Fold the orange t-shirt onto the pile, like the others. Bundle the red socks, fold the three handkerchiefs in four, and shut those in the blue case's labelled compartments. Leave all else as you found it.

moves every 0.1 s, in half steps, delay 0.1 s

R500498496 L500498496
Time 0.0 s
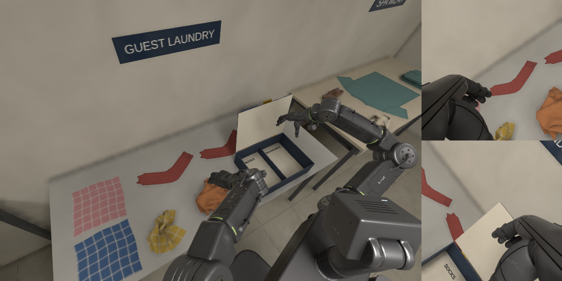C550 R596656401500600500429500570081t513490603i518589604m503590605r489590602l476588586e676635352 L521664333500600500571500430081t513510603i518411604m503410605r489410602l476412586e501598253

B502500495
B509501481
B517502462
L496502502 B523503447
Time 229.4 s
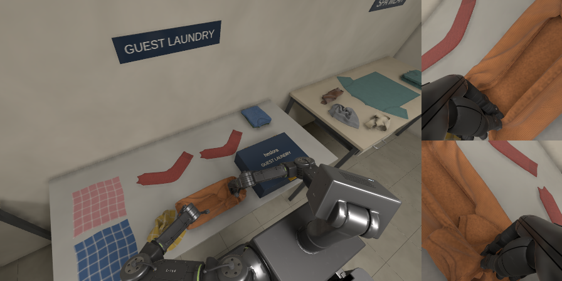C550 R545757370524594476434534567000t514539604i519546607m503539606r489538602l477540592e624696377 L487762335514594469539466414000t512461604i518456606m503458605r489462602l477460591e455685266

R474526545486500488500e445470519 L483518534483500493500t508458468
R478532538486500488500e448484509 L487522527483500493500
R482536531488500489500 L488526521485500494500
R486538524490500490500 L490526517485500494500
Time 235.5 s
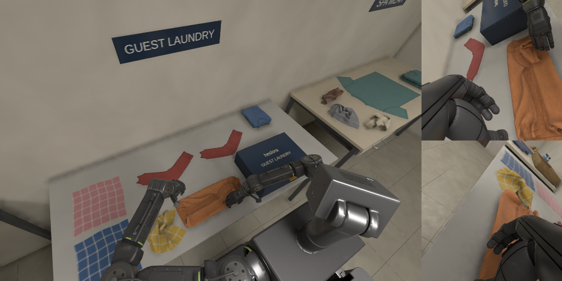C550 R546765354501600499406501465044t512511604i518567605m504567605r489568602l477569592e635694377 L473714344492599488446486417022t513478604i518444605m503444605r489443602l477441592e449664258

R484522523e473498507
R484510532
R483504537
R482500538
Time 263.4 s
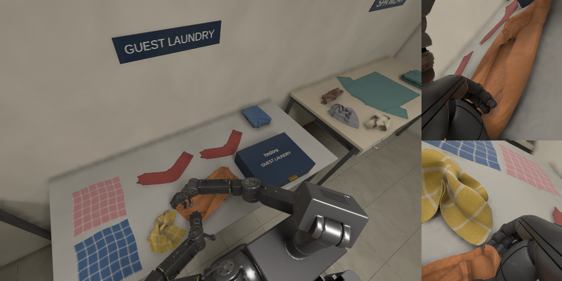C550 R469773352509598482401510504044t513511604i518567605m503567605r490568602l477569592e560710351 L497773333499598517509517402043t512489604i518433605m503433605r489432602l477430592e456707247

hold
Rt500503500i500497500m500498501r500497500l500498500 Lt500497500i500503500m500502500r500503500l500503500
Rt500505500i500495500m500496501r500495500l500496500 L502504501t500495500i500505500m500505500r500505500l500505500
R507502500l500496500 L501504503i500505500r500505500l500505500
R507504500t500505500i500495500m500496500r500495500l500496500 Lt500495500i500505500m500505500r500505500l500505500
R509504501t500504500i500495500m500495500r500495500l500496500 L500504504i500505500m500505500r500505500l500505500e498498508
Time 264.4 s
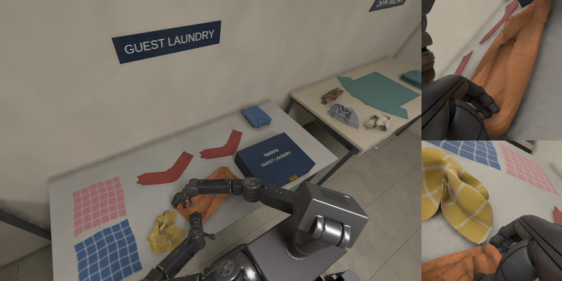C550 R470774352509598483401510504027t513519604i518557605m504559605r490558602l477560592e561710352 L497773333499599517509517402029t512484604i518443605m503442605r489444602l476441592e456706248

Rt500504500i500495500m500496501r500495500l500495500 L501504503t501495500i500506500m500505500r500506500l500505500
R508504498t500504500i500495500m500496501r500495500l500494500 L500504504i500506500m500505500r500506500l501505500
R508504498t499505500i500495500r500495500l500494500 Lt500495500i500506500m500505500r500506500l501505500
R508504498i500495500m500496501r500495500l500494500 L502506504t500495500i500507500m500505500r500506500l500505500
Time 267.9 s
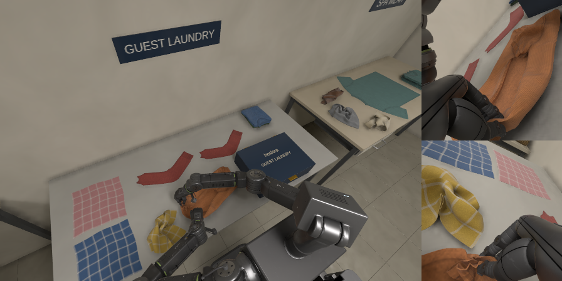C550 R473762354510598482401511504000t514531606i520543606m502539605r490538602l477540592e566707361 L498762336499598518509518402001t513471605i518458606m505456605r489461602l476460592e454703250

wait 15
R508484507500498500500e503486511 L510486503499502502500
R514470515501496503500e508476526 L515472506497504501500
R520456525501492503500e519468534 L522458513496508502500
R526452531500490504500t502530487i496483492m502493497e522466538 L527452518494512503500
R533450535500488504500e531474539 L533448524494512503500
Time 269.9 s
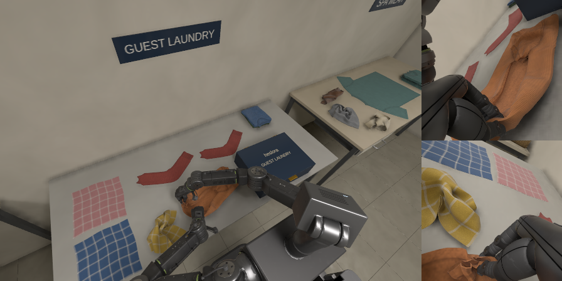C550 R474758356509598483400510502000t514531606i520543606m502539605r490538602l477540592e568704365 L500758337499599517507517402001t513471605i518458606m505456605r489461602l476460592e454702252

R537448540500488504500t503534483i496480490m502492496 L537448528494512503500
R540450542501490503500t504537479i496477488m503490494 L540452535494512503500
R544454544501490503500t505541475i495474486m502489493 L541456537494512503500m500514493
R547460546501492503500t505544471i495472484m500487492 L543460541494512503500e503498575
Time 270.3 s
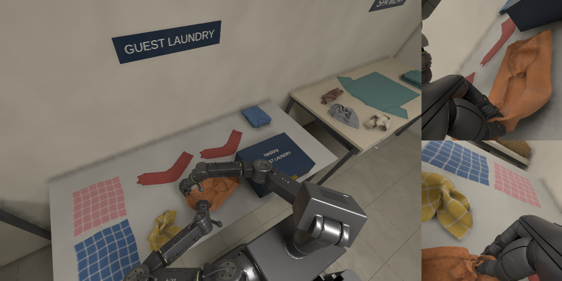C550 R480750363508598484400507495000t515532606i519544606m505540606r490538602l477540592e574700372 L506750342497599513500513401001t513471605i518458606m505456605r489461602l476460592e453702260

R549464547501492503500t506546466i495470482m502486491 L545464542496510502500e507494580
R553468549501492503500 L547468543496510502500t507454468i496527483
R553474549500490504500 L548474544496510502500
R553480552500490504500 L547478546494510503500
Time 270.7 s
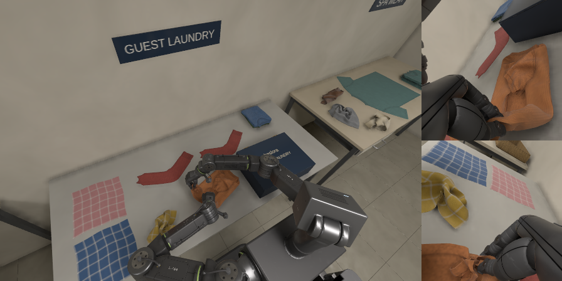C550 R489743372506599485401505490000t515533605i519545606m503539605r490538602l477540592e585698379 L514743350496599510492509401001t513471605i518458606m503457605r489461602l476460592e455701277

R553482552500492504500t506546466 L549482547494510503500
R555486553501492503500 L548484549495508501500e526488580
R555488553501492503500t505543471i495471484m502488493 L549488547496508502500e527478578
R555496553501490503500t506546466i495469481m502487491 L549496547496510502500e529476574
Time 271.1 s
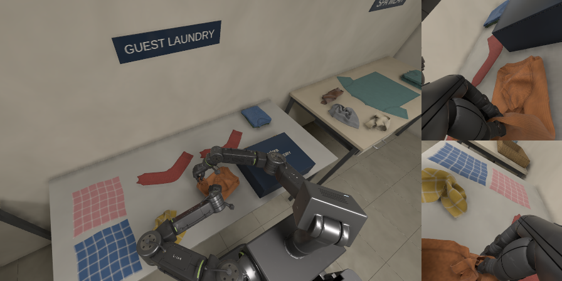C550 R497740380504599486401502485000t515533605i519545606m503539605r490538602l477540592e592698382 L521740358495600506487506401001t513471605i518458606m503457605r489461602l476460592e458701288

R555502553501492503500t504541474i495473485m502489493 L549502547496510502500
R555508553502492504500t503535481i496477489m501491495 L549508547495510501500
R553512552501492505500t501527487i497481491m501493496 L549510547495510501500
R554514550501490505500t501526488i497481492e534508506 L547514546496510502500
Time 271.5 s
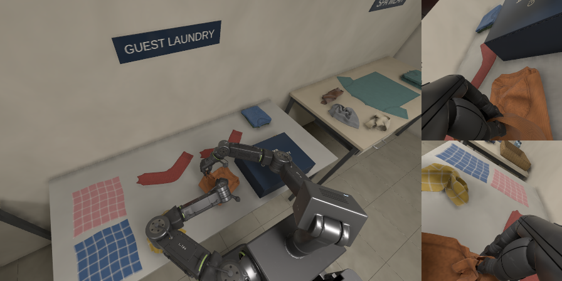C550 R507740390503599486402500480000t515533605i519545606m503539606r490538602l477540592e600699384 L529740366494600503481502402001t513471605i518458606m503457605r489461602l476460592e464698301

R553518549501492503500m500493496e529502505 L546518545496510502500
R551522548501492503500 L546522545496510502500
R549528547502492504500 L545528542495510501500
R547534546501492505500 L541534540495510501500
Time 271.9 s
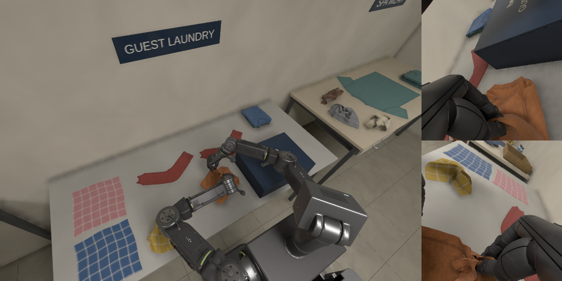C550 R516743399501599487403498475000t516532606i518545606m506539606r490538602l477540592e606700385 L538743375493600501475499403001t514471605i518458606m503457605r489461602l476460592e472699310

R544538544501492505500 L541540537495510501500
R543544541502492504500 L536544537496510502500
R541546537502490504500 L536546534496510502500
R537550533501490505500 L531548530495510501500
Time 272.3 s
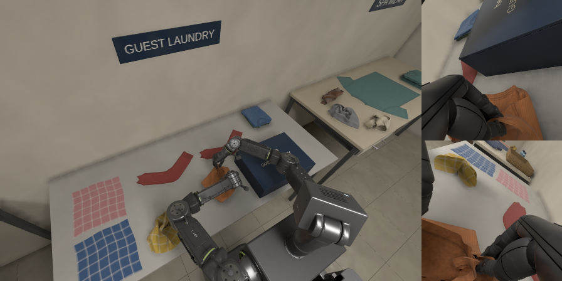C550 R525751408498599488405495469000t516532606i518545606m506539606r490538602l477540592e610704384 L546751383491600497469494405001t514471605i518458606m503457605r489462602l476460592e482703318

R531548527501490505500 L529550526495510501500
R525546521502492504500 L523548520495510501500
R519540518502494504500 L516542516
R513526510 L509528508499504502500
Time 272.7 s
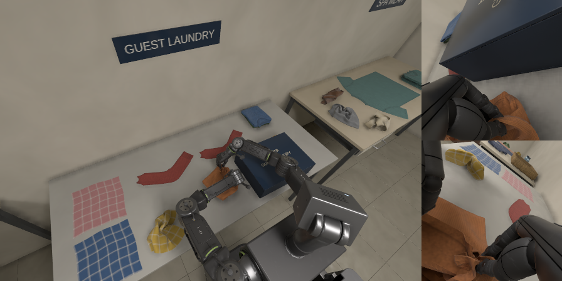C550 R530759413496599488407492464000t516532606i518545606m506539606r490538602l477540592e609707382 L550759387490599494464490407000t514471605i518457606m503458605r489462602l476460592e488705321

hold
hold
L499498497
hold
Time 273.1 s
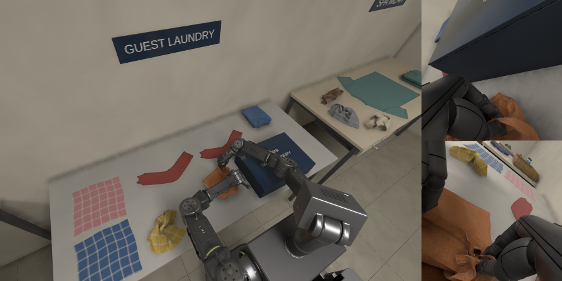C550 R531763415495599489408491463000t516532606i518545606m506539606r490538602l477540592e608708382 L552762389489599493462489408000t514471605i518457606m503458605r489462602l476460592e490707322

hold
hold
R499496497
R498496496 L498498496
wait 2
R499498497
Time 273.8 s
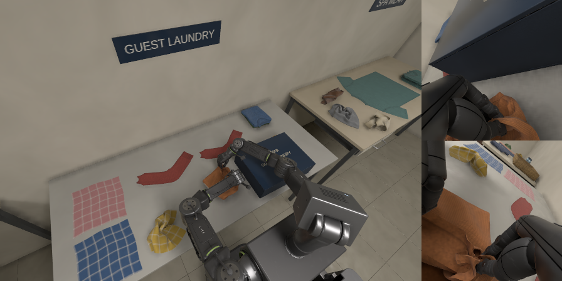C550 R531762415495599489407491463000t516532606i518545606m506539606r490538602l477540592e608708382 L551762389489599493462490408000t514471605i518457606m503458605r489462602l476460592e490707322

hold
hold
R499498497501500498500 L500498496502502504500
R499500497502498497500 L500500496505504507500
R499500497502496492500 L502500497508508514500
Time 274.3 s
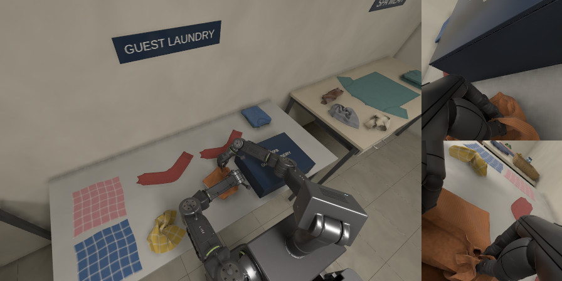C550 R531762415496599489408492463000t516532606i518545606m506539606r490538602l477540592e607708382 L551762389487599495461490408000t514471605i518457606m503458605r489462602l476460592e490706322

R499500497502494489500 L503502495511510518500i496528483
R498500496501494487500 L503502495511510520500
R498500496501494487500 L503502495513510521500
R498500496502496485500 L503502495513510521500
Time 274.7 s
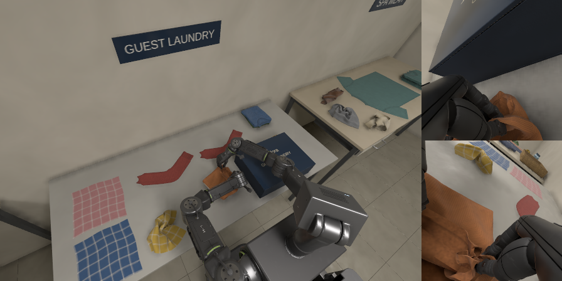C550 R531763415502599489408498460000t516532606i518545606m506539606r490538602l477540592e604707382 L551763389477597501458491410000t514470605i518457606m503458605r489462602l476460592e491706322

R498500496502496485500 L503502495513510521500
R498500496502496489500 L502502497511508518500
R499498497502496492500 L502500497509508512500
L499500497505504507500
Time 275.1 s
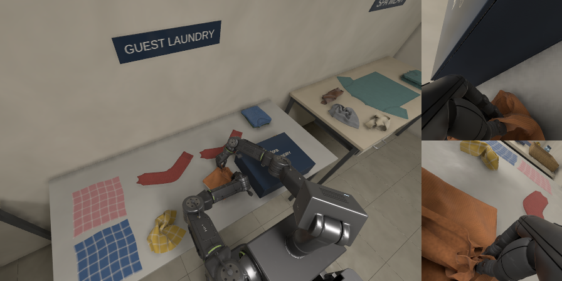C550 R531763415511599490410506457000t516532606i518545606m506539606r490538602l477540592e598704381 L551763389466593511453493412000t515470605i518457606m503458605r489462602l476460592e493705324

L499498497502502504500
R500498496
hold
hold
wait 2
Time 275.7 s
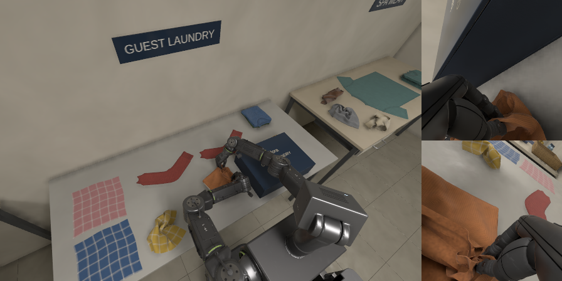C550 R531763415512599491410507457000t516532606i518545606m506539606r490538602l477540592e598704381 L551763389464593512452493412000t515470605i518457606m503458605r489462602l476460592e493705324

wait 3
Rt500524489i498484493m498495496r500502500l500502500 Lt505458473i497525486m501510494r500498501l500499500
R500498496t498511495i500498499m498504499r499507500l498508501 Lt501475488i499510495m501500498r499491501l499493501
Rt497495499i499509500m499515500r499515500l499516500 Lt499499498i500492499m500489500r499487501l499485501
Rt497489499i498512499m500520501r499517501l500520500 Lt498509500i499489499m498487500r500486500l500480500
R502498497t497486500i498513498m500516500r501511500l501514499 Lt497512500i499485499m498487500l501485499
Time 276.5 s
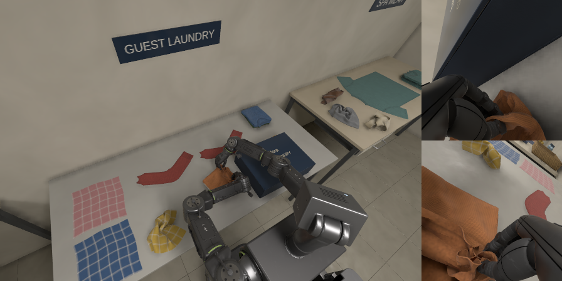C550 R531763415512599491410507457004t514532604i519549606m504547605r489548602l475550593e598704381 L551763389464593512452493412005t515469604i519453605m504451605r488452603l475451593e493705324

Ri499508499r501508500l501506499 Lt498512500i499487499m499491500r501491499l501493499
Rt500496500i499503500m500502500l501502499 Lt499505500i500494500m500496500
Lt500501500i500500501m500500501
Rt500501500i500499500m500499500 Lt500499500i500502501m500502500r500499500
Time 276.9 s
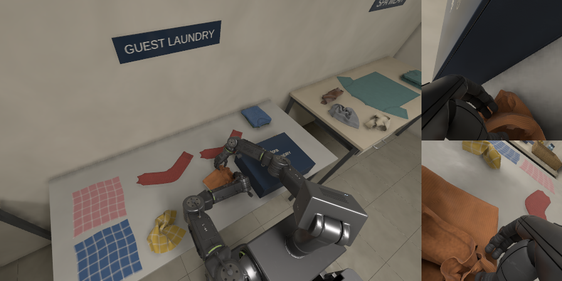C550 R531763415512599491410507457027t512520604i517559605m504559605r490558603l477560591e598704381 L551763389464593512452493412028t512481604i518440605m503440605r489442602l476440592e493705324

Rt500501500
R500498496 Lt500493499i500502499m500502499r500504500l500504500
Lt501488498i500505499m500503499r500505500l500505500
Lt501485496i500506498m500503499
Lt501490498i500504499r500503500
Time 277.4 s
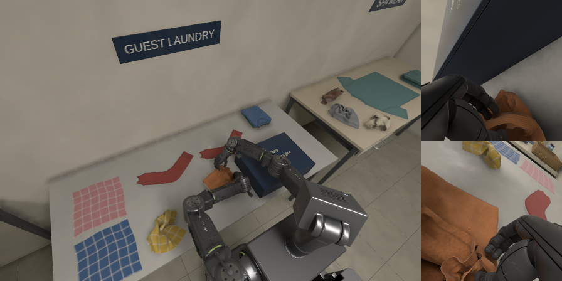C550 R531763415512599491410507457025t513521604i517558605m504558605r490559603l477561591e598704381 L551763389464593512452493412016t513473603i518445605m503444605r489445602l476444592e493705324

Lt500498500i500501500r500502500l501502500
Lt500503502i500499501r500502500
Lt500505502m500501501r500502500l500502500
Lr500502500l500502500
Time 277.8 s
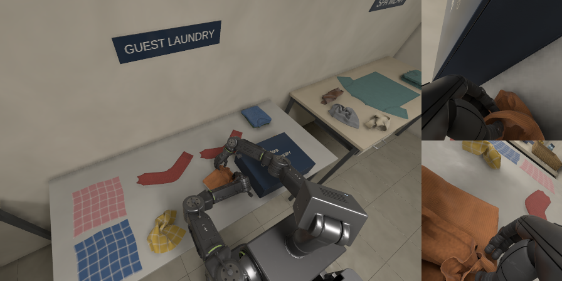C550 R531763415512599491410507457025t513521604i517558605m504558605r490559603l477561591e598704381 L551763389464593512452493412011t513469603i518446605m503445604r489448602l477446592e493705324

Lr500502500l500502500
Lt499502500m500501500r500502500l500502500
hold
R498498492502498497500 Li500499500
R494496487507494492500 Lt500501501
R486492480513488489500 Lt500501501
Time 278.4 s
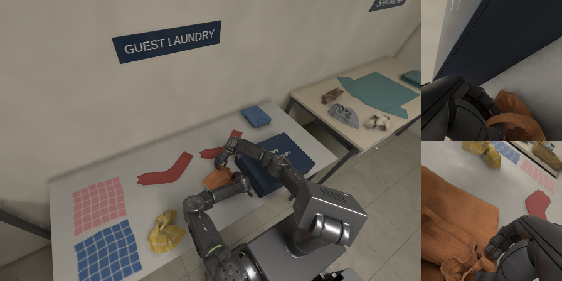C550 R531763414513599491410508456025t513521604i517558605m504558605r490559603l477561591e598704381 L551763389464593512452493412014t513472603i518446605m503446605r489451602l477449592e493705324

R481490473518484485500
R479492469521484484500
R481500468521486484500 Ll500501500
R489512471517488487500e490492497
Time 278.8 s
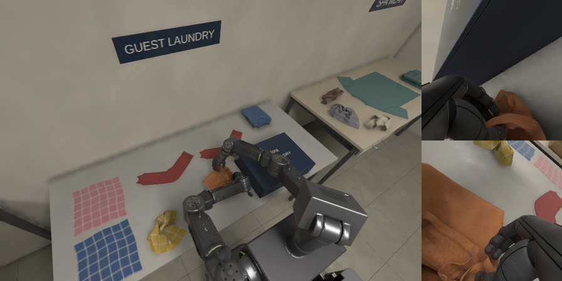C550 R528762411521598501415519451025t513521604i517558605m504558605r490559603l477561591e597703382 L551763389464593512452493412015t512473604i518445605m503446605r489451602l477449592e493705324

R495522472514490492500
R501526478510492494500
R502522480507494495500
R503514488
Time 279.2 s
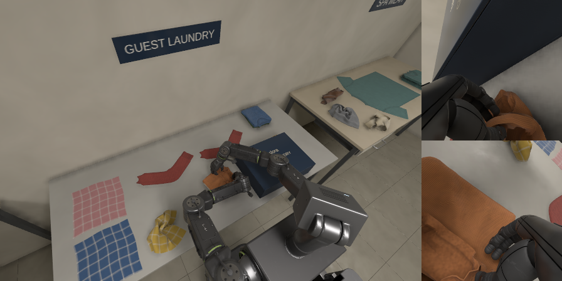C550 R527766407527596513420529447025t513521604i517558605m504558605r490559603l477561591e596703381 L551763389464593512452493412015t512473604i518445605m503446605r489451602l477450592e493705324

hold
hold
hold
hold
R506498501 L501500498
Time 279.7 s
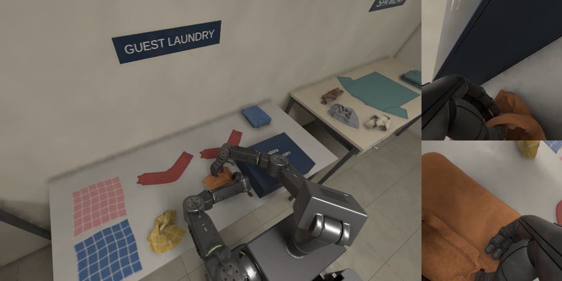C550 R527768406528595514421531447025t513521604i517558605m504558605r490559603l477561591e596703381 L551763389464593512452493412015t512473604i518445605m503446605r489451602l477450592e493705324

R512496507 L503500499
R519496511 L506500501
R521494515 L507498504
R525494517503500499500 L508498507502500497500
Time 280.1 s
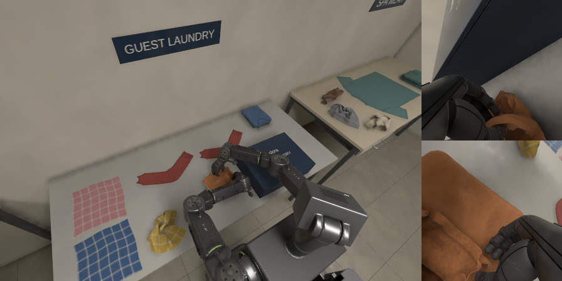C550 R529767408528595514421531447025t513521604i517558605m504558605r490559603l477561591e597703382 L552763389464593512452493412015t512473604i518445605m503446605r489451602l477450592e493705324

R527490518506500497500 L508496507503500495500
R528488516507498495500 L509496508506500494500
R526486515507498495500 L511496509506500494500
R525488517507498495500e509486508 L511498509507500492500
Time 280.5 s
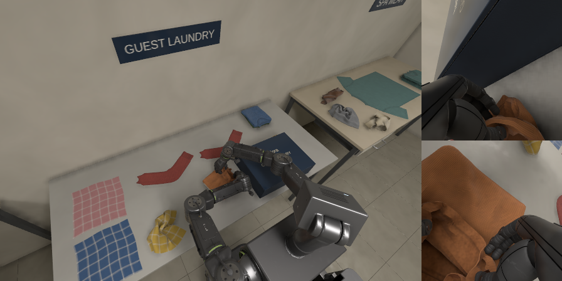C550 R534766411529594517422534448025t513521604i517558605m504558605r490559603l477561591e601702383 L554763391467593514452496412015t512473604i518445605m503446605r489451602l477450592e494706324

R525490517507498495500e508480509 L511498509507500492500
R526494520508500493500e504478509 L511500509509500492500
R526496520507500492500e501482505 L513500510514500492500
R524500519508500491500 L513502510517500491500
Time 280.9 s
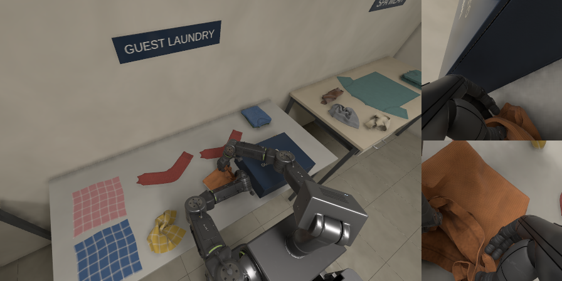C550 R539765415532592521423539449025t513521604i517558605m504558605r490559603l477561591e604699384 L556763393471594518452502412015t512473604i518445605m503446605r489451602l477450592e495707324

R524502519506500490500 L513502510518500489500
R524504519507500488500 L513504510520500489500
R523504516507500488500 L511504509520500489500
R520504514508500491500 L509504508519500490500
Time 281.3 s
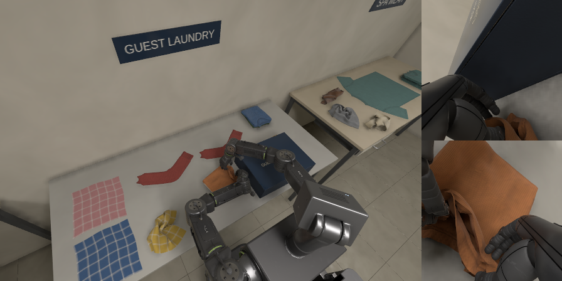C550 R544765419539589525426546451025t513521604i517558605m504558605r490559603l477561591e604697385 L559764396478593530453516413015t512474604i518445605m503446605r489451602l477450592e495712322

R516502512507500492500 L509502505516500493500
L507500504
L503500499505500499500
R501498498
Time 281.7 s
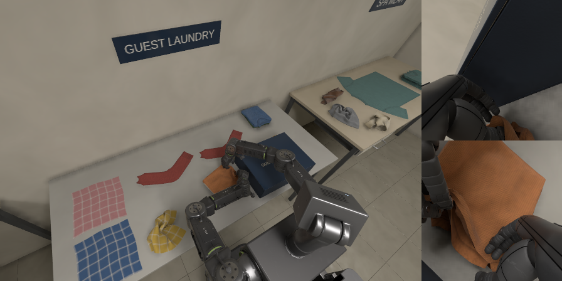C550 R546766421542587528428550452025t513521604i517558605m504558605r490559603l477561591e604697385 L560764397480591536454523415015t512473604i518445605m503446605r489451602l477450592e496715320

L499500497
hold
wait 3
R501488498 L498486499497502498500
R501476498e497484505 L497474498493502496500
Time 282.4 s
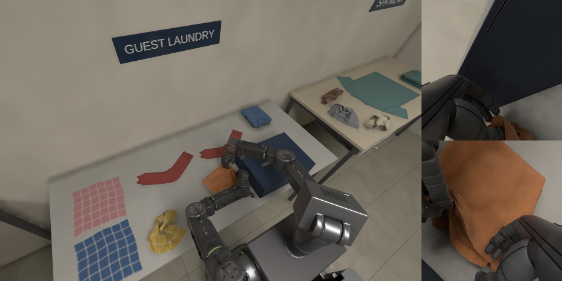C550 R546766421542587528428550452025t513521604i517558605m504558605r490559603l477561591e604697385 L560764397481591536454524415015t512473604i518445605m503446605r489451602l477450592e496715320

R500462500e500468507 L492460493488502493500
R498454499e499458509 L487454486484502491500
R500448500498506503500e507460508 L480450475480504491500t500506500i500497500m500496500r500491500l500493500
R501446498495512509500e516464509 L471448462480504491500
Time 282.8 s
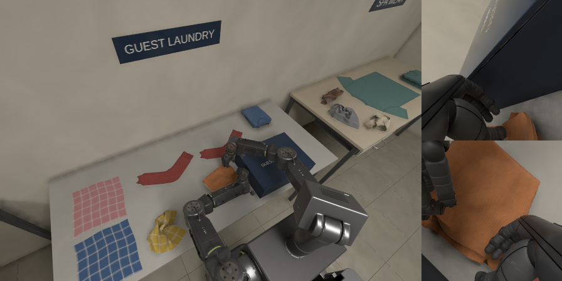C550 R546760422542587528428550452025t513521604i517558605m504558605r490559603l477561591e605691387 L559758396485594529453519414015t512473604i518445605m503446605r489451602l477450592e491709321

R504444498492518514500 L463448448477506491500l500493500
R505444499490522517500 L455448437474506492500l500495500e436448479
R508442498491524520500 L448448430473506494500
R509444496491526520500 L443448427473504494500
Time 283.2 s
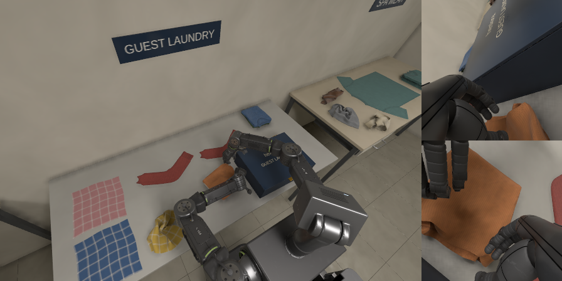C550 R546750422537591520419541458025t513521604i517558605m504558605r490559603l477561591e611686388 L552749387491598517451510413024t512479604i518442605m503442605r489442602l477441592e480701318

R511446493492526518500 L439450430475506495500
R512448491493526517500 L433452431479508497500
R514452487494526515500 L428454437482512499500
R518454485495526516500 L420456442484512500500
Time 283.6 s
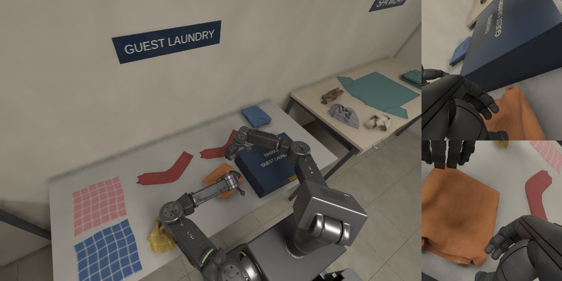C550 R548741421528595510409530470025t513521604i517558605m504558605r490559603l477561591e621683389 L542741375494600504448500415024t512479604i518442605m503442605r489442602l477440592e469693309

R520456482496526514500 L417456447486514501500e444452437
R520456482496526514500 L416456449486514501500
R520458482496524514500 L419458453485514503500
R519460483496524514500 L422460455486514504500
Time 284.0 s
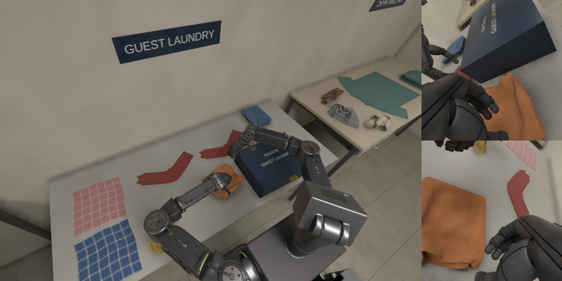C550 R551734418522597505404522483025t513521604i517558605m504558605r490559603l477561591e629682388 L529734366493600497442494419024t512479604i518442605m503442605r489442602l477440592e461687300

R518466485496520511500 L431466460489512503500
R514470487498516508500 L442472464490508501500
R508480491 L462480478
R503490495499504502500 L481490489
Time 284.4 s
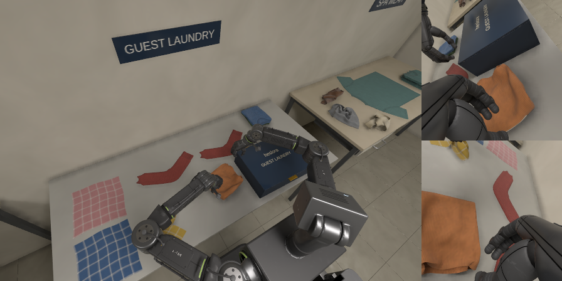C550 R553728415514599501401514496025t513521604i517558605m504558605r490559603l477561591e637680386 L516728359492599490436487424024t512479604i518442605m503442605r489442602l477440592e455682289

hold
hold
hold
hold
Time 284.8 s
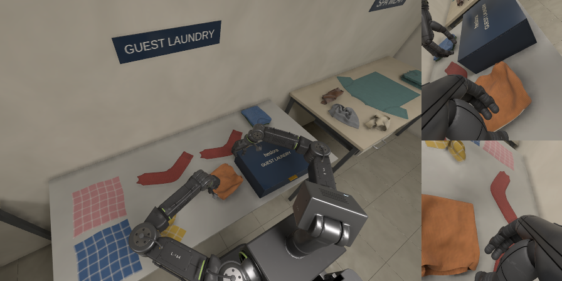C550 R554727415514599500401514497025t513521604i517558605m504558605r490559603l477561591e638680386 L514727358491599489436486424024t512479604i518442605m503442605r489442602l477440592e455682289

L500500496500502500500
L503504502t500506500i500494500m500494500r500494500l500494500
L508514514503502499500t500511500i500488500m500488500r500489500l500489500
L515528530504502498500t500516500i500484500m500484500r500486501l500484499
L523544544505502496500t500515500i500485500m500485500r500485500l500486498
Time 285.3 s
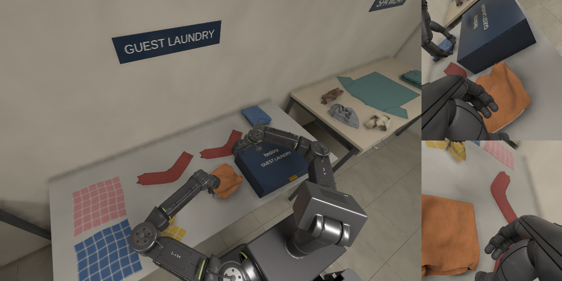C550 R554727415514599500401514497025t513521604i517558605m504558605r490559603l477561591e637680386 L515728360492599490435487425039t512486605i518435605m503435605r489434602l476432592e456684291

L527554553505504496500r500490500
L530558559507504495500e528532547
L532558560507504495500
L532558560507502495500
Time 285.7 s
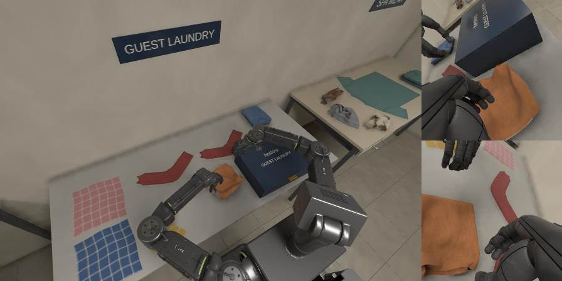C550 R554727415514599500401514497025t513521604i517558605m504558605r490559603l477561591e637680386 L519736368494599492433490426062t512498605i518423605m503423605r489423602l476421590e459688297

L530558559507504495500
L530558559508504493500
L530558559508504493500
L532558560508502493500
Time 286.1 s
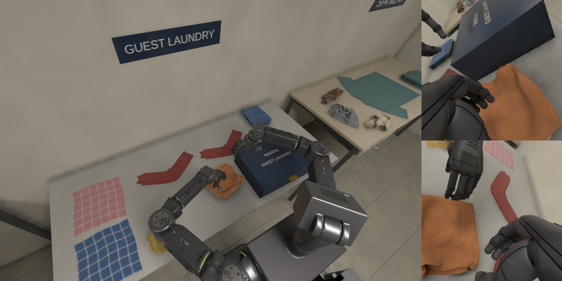C550 R554727415514599500401514497025t513521604i517558605m504558605r490559603l477561591e638680386 L526748381498600496431496428064t512499604i518423605m503423605r489422602l476421590e468696307

L526554550507502495500
L518550533
L510544515504502500500
L504540505
